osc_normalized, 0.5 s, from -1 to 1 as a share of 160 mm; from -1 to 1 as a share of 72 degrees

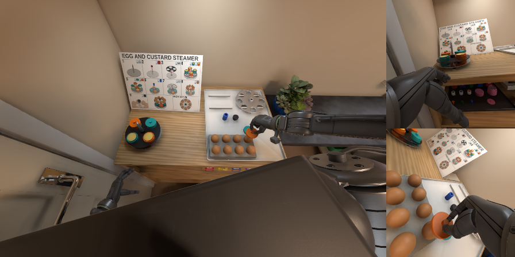R 324 -365 107, 0 -1 -100, 95 30 -1, 2, tips 13 28 104, 13 48 105, 6 37 54, -8 36 48, -18 35 43. L 264 216 9, 27 -57 -78, -96 -9 -27, 81, tips 13 10 103, 18 -89 104, 3 -90 105, -11 -90 102, -24 -88 86. Base. Head -15 60. Camera 115 -18 630, 48 -13 -87, -26 -97 0

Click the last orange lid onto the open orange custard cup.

[0.217, 0.700, 0.048, -0.006, -0.003, 0.277, 1.00, 0.002, -0.030, 0.006, -0.004, 0.029, 0.012, 0.000, 0.001, -0.011, 0.000, 0.003, -0.007, 0.000, 0.000, 0.000, 0.000, 0.000, 0.000, 0.000, 0.000, 0.000, -1.00, 0.000, 0.000, 0.000, 0.000, 0.000, 0.000, 0.000, 0.000, 0.000, 0.000, 0.000, 0.000, 0.000, 0.000, 0.000, 0.000, 0.000, 0.000, 0.000, 0.000]
